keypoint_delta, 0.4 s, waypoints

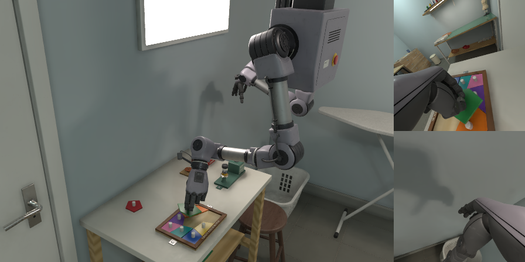R 247 592 1810, -5 100 3, -24 -4 97, 96, tips 15 -12 123, 26 105 124, 5 106 125, -16 106 122, -40 102 103. L -12 759 1027, -13 99 0, 6 1 100, 5, tips 15 -37 124, 21 -57 125, 5 -57 125, -12 -43 56, -28 -40 51. Base. Camera 1671, 1 41 91, 100 -2 0

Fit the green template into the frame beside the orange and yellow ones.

R500500500 L572508508489499485500499496t501490497i500506498m500504498r500501500l500500500 B500500500
